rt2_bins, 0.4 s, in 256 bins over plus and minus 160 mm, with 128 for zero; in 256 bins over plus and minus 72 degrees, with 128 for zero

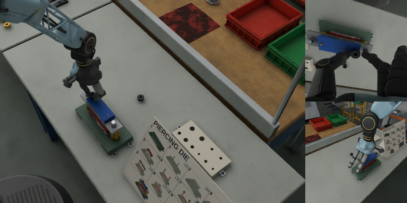R 544 50 1023, 0 0 -100, -38 92 0, 32, tips 0 -29 176, 30 119 162, 0 27 178, -30 121 160. Base. Camera 389 -820 2118, 26 54 -80, 90 -43 0

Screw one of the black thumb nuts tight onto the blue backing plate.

0 128 127 128 128 129 203 202 128 128 128 128 130 126 128 127 128 128 129 126 128 128 128
